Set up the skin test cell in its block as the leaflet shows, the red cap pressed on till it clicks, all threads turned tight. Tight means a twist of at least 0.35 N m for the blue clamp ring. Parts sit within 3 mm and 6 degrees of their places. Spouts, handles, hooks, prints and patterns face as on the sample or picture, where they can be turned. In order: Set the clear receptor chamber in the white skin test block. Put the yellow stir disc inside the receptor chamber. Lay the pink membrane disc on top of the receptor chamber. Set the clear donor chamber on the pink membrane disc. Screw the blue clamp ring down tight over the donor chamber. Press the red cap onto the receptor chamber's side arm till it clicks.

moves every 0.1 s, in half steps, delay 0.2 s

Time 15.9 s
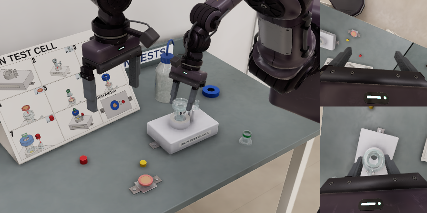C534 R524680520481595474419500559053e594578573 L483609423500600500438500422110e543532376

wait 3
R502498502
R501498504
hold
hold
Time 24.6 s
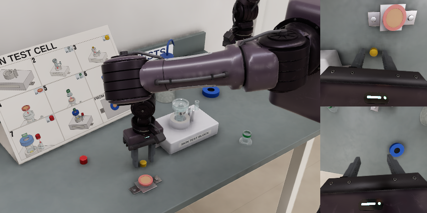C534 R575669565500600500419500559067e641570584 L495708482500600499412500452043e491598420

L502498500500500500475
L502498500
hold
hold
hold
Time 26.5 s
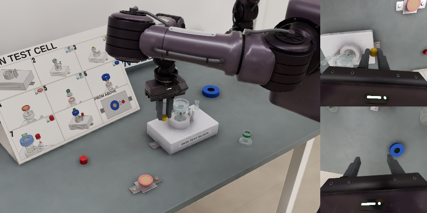C534 R575669565500600500419500559067e641570584 L512677504500600500409500458020e491582437

L554486565500504500500e534490577
L535510542e522506551
L514524518e512518528
L502518502e502512508
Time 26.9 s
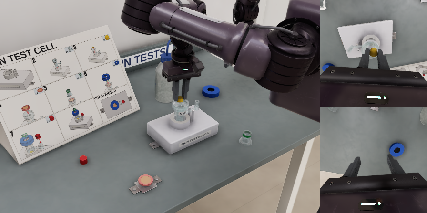C534 R575669565499600500419500559067e641570584 L524672520500600499408499461020e498575455

L501504494502502500500
hold
hold
L500502498
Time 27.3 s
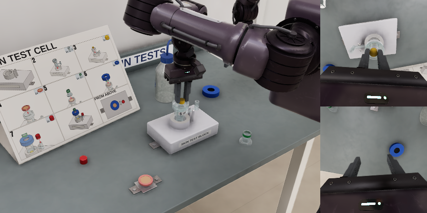C534 R575669565500600500419500559067e640570584 L525675521500600499408500461020e499576459

L498506498
L497508496
L497506496
L499504496
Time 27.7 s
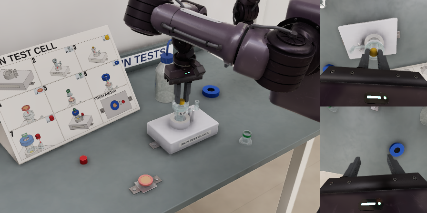C534 R575669565499600500419500559067e641570584 L525676521500600499408500462020e499577459

hold
hold
hold
hold
hold
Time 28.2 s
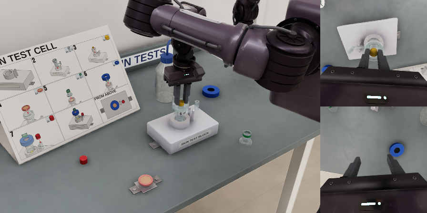C534 R575669565499600500419500559067e641570584 L525677521500600500408500462020e499577459

L497498496
hold
hold
hold
L501498496500500500505
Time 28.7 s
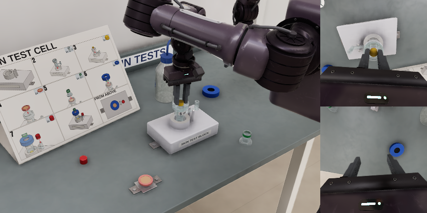C534 R575669565499600500419500559067e641570584 L524677521500600500408500462020e499577459

hold
hold
hold
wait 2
L498490492
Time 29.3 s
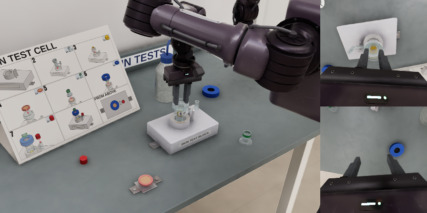C534 R575669565499600500419500559067e641570584 L524677521500600499408500462025e499577458

L495472487
L487470464500500500540
L472488432
L462510412
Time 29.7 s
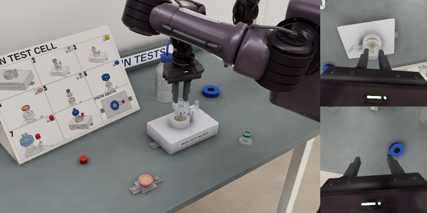C534 R575669565499600500419500559067e641570584 L523673519500600500408500462025e499576457

L461526408e474508421
L464536409e481508424
L465538413
L465538413
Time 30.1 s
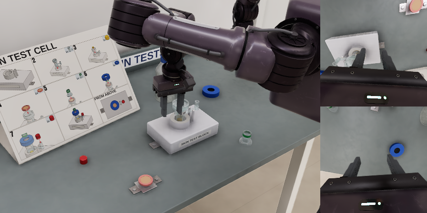C534 R575669565499600500419500559067e641570584 L515676501500600500408500462048e493576440

L464538411
L464538411e499514421
L464538411e505524413
Re492500500 L465542415e514534416
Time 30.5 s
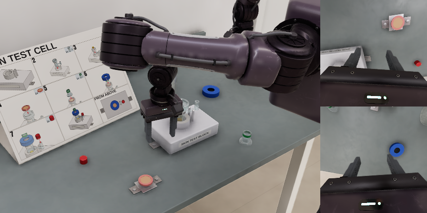C534 R575669565499600500419500559067e641571584 L507685482500600499408500462065e490579422

L468546421e515538422
L474542440e513532442
L487542464
L495528485
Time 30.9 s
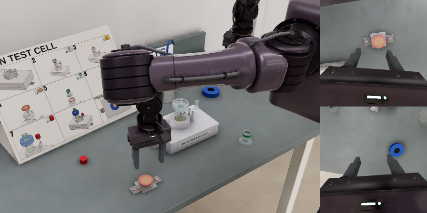C534 R575669565499600500419500559067e641570584 L499695464500600499408500462065e493586403

hold
L502500500
hold
hold
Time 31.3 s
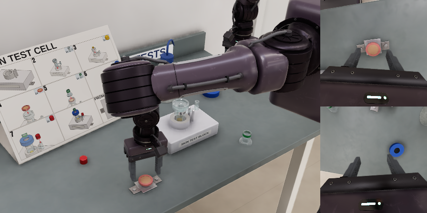C534 R575669565500600500419500559067e640570584 L498700461500600499408500462065e494590399

hold
hold
L502498502
hold
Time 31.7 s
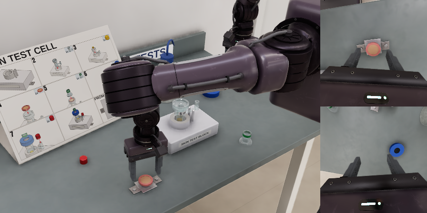C534 R575669565500600500419500559067e640570584 L498700460500600499408500462065e494589399

hold
hold
L502514500502500500500
L502526500
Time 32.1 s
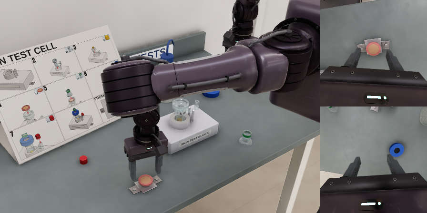C534 R575669565500600500419500559067e640570584 L498700461500600499408500462065e494589399

L502526498
L502518500
L502508500
hold
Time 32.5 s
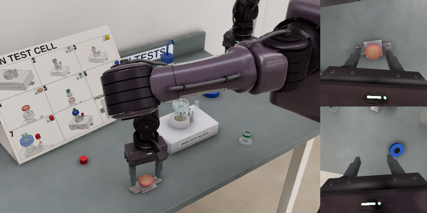C534 R575669565500600500419500559067e640570584 L498705461500600500408500462065e494591400

hold
L502500500500500500475
hold
hold
hold
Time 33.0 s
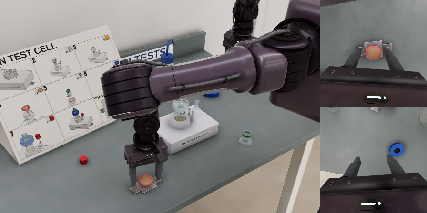C534 R575669565499600500419500559067e640570584 L498705461500600500408500462065e493592401

hold
hold
L502498498
hold
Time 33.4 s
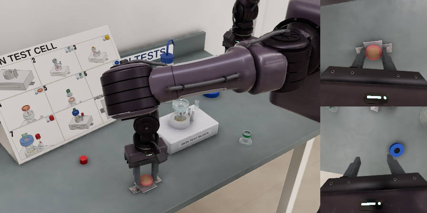C534 R575669565500600500419500559067e640570584 L498706461500600500408500462040e493592401

hold
hold
hold
hold
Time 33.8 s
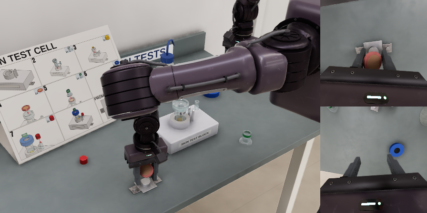C534 R575669565500600500419500559067e640570584 L498705461500600500408500462040e493592401

L505476505
L510452518
L521442543
L534442569e482478563
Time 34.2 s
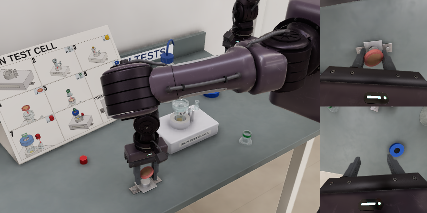C534 R575669565500600500419500559067e640570584 L498704461500600500408500462040e493591401

L539444582e481478581
L539448586e488482586
L541450586e493486589
L541450586e500486592
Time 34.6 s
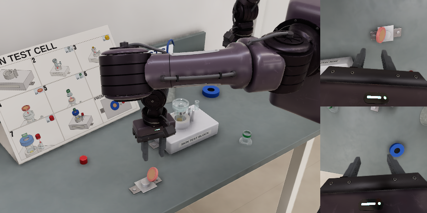C534 R575669565500600500419500559067e640570584 L504691475500600500408500462040e491587411

L541450586e503480589
L541450584e512468591
L539452586e521458594
L539458586e531458596
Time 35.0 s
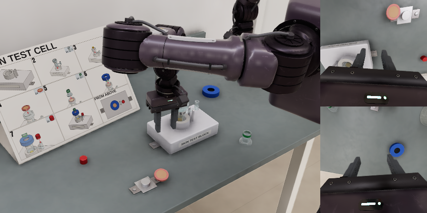C534 R575669565500600500419500559067e641570584 L513680495500600500408500462040e490583430

L539470584e536464591
L535490575e536484580
L523510546e523508553
L510522518
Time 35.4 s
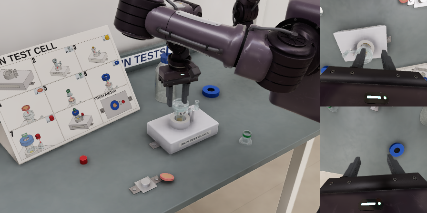C534 R575669565499600500419500559067e641570584 L522671514500600500408500462040e496574451

L500518500
hold
hold
hold
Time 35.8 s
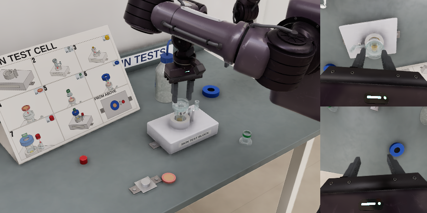C534 R575669565499600500419500559067e640570584 L525675521500600500408500462040e499576458

hold
hold
L496490480507506503515
L492484461511516506500
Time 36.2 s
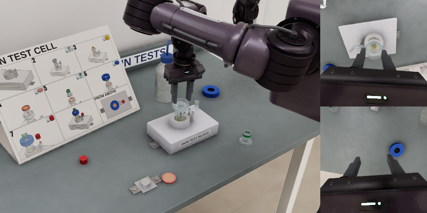C534 R575669565499600500419500559067e641570584 L525675521500600500408500462040e499576458

L491488445517522505500
L492498436521526504500
L489504435524528506500
L490508437521528504500e481504396
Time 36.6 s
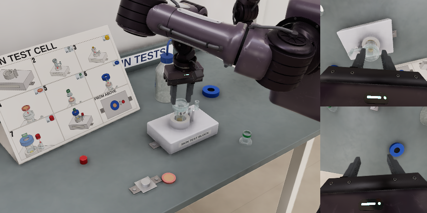C534 R575669565499600500419500559067e640570584 L523673515498600508404500471045e495574448

L492510438521528502500e490506390
L492508438523528502500
L492508438522528500500
L494510438522530498500e525542358
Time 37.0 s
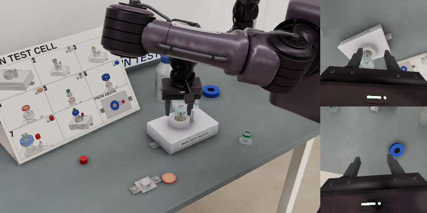C534 R575669565499600500419500559067e641570584 L521674501498597525400500493055e491575424

L492510436524530497500e543550357
L492510438524528497500e560546362
Re496502501 L492512440522528496500e569538384
L493516442522528496500
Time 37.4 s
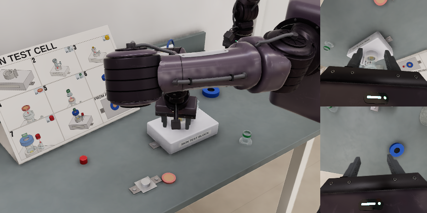C534 R575669565499600500419500559067e641570584 L519676487507591541401500515055e497583392

L492530447521528494500
L493540454521530492500
L495548466520530490500
L498554478520528490500
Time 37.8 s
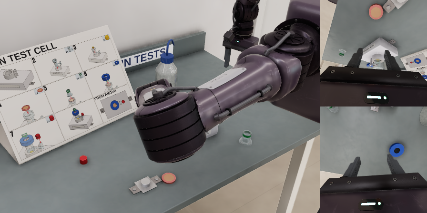C534 R575669565499600500419500559067e640570584 L517681475520582553406500535055e511589371

L502560487520528490500e467520539
L503558493518528488500e461528551
L504550497514524489500
L504540501513518491500
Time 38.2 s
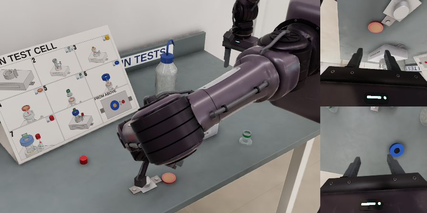C534 R575669565500600500419500559067e640570584 L516693469539571559417500555055e508592374

L504522499507510495500
hold
hold
hold
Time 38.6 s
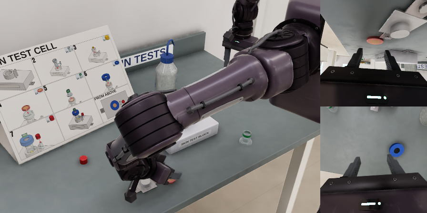C534 R575669565500600500419500559067e641570584 L516702469552562558426500567055e502597383

L500516500
L498530502
L500526502
L500516500
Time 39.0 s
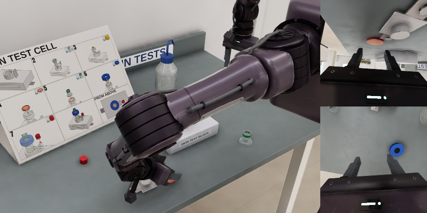C534 R575669565499600500419500559067e641570584 L516703469552562559425500567055e502598384

L502508500
hold
hold
L502498500500502500486
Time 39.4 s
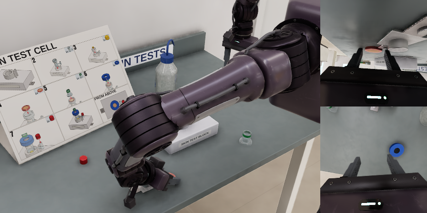C534 R575669565500600500419500559067e641570584 L516708469552562558425500567055e501600387

hold
hold
hold
hold
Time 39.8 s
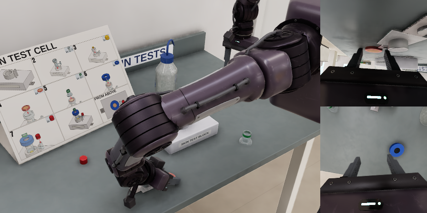C534 R575669565499600500419500559067e641570584 L516708469553562558426500567047e500600387

hold
L502494498
L502488500498500502500
L500482502493508507500
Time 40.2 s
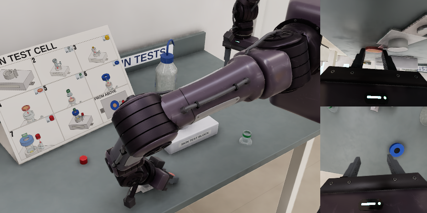C534 R575669565500600500419500559067e641570584 L516708469553562558426500567042e500600387

L498482502490514510500
L498488502
L502496500496502503500
hold
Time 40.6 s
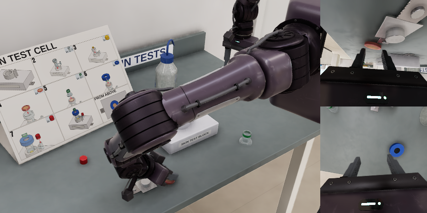C534 R575669565500600500419500559067e641570584 L516705470553567552430500571041e500598387

hold
hold
hold
hold
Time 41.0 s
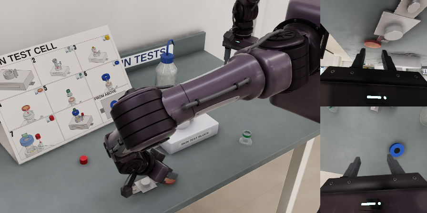C534 R575669565500600500419500559067e641570584 L516704470552568551430500572041e500597387

L502498500500500500511
hold
hold
hold
hold
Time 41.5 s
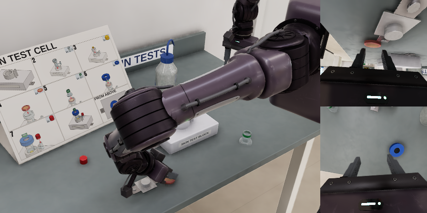C534 R575669565500600500419500559067e641570584 L516704470553568551430500572041e500597387

hold
hold
L502506498502500500500
L503516493505500495500
L502518491505500495500
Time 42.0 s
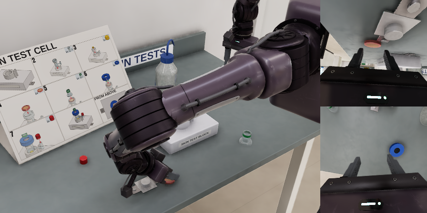C534 R575669565500600500419500559067e641570584 L516704470552568551430500572052e500597387

L503512495504500497500
L504506497
hold
L502500500500500500500
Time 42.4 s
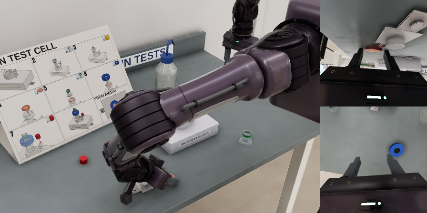C534 R575669565500600500419500559067e641570584 L516707468554565553430500572052e500599388

L502498500500500500490
hold
hold
hold
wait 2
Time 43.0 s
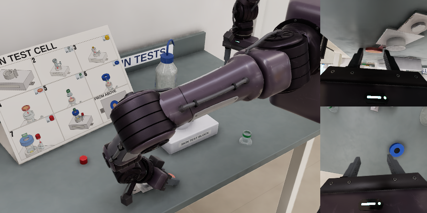C534 R575669565500600500419500559067e641570584 L516708468555565553430500572052e499600388

L502500500500500500497
hold
hold
hold
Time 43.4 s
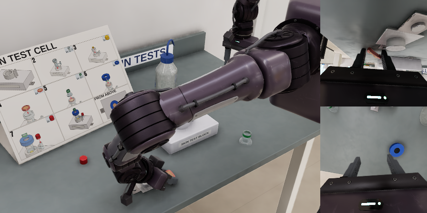C534 R575669565500600500419500559067e641570584 L516708468555565553430500572039e499600389

hold
hold
L502498500500500500503
L502500500
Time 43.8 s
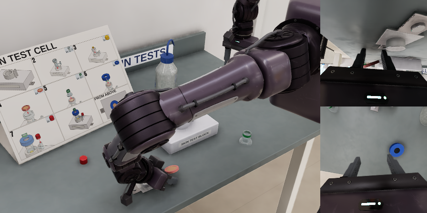C534 R575669565500600500419500559067e641570584 L516708468555565553430500572039e499600389

hold
hold
hold
hold
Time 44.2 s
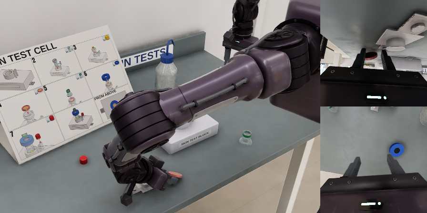C534 R575669565500600500419500559067e641570584 L516708468555565553430500572039e499600389

hold
hold
hold
hold
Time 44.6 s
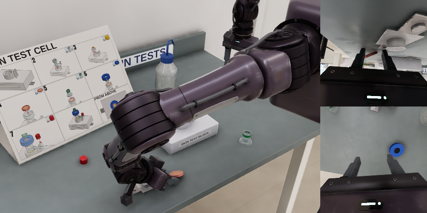C534 R575669565500600500419500559067e641570584 L516708468555564553430500572042e499600389

hold
hold
hold
hold
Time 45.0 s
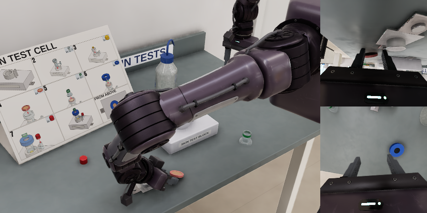C534 R575669565500600500419500559067e641570584 L516708468555564553430500572042e499600389

hold
hold
hold
hold
